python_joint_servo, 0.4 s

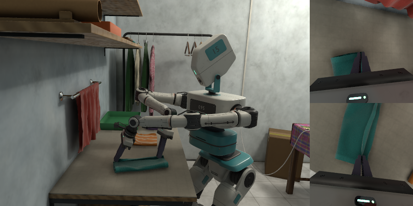R joints 99 35 -105 134 -108 80 115, 363 -107 753, 28 1 -96, -23 -97 -8, 5. L joints 89 -17 -101 38 -84 57 35, 597 -194 756, 27 -35 -90, -39 -89 23, 5. Torso joints 204. Base. Camera 1151 977 1349, -56 -81 -20, -83 56 3
right.servo_j([1.736, 0.609, -1.838, 2.341, -1.883, 1.393, 2.014])
right.gripper.move(0.005)
left.servo_j([1.561, -0.305, -1.761, 0.665, -1.458, 0.990, 0.603])
left.gripper.move(0.005)
torso.move(0.204)
base.move(0.000, 0.000, 0.000)

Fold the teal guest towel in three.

right.servo_j([1.734, 0.613, -1.841, 2.342, -1.887, 1.392, 2.013])
right.gripper.move(0.026)
left.servo_j([1.560, -0.303, -1.765, 0.672, -1.466, 0.977, 0.614])
left.gripper.move(0.029)
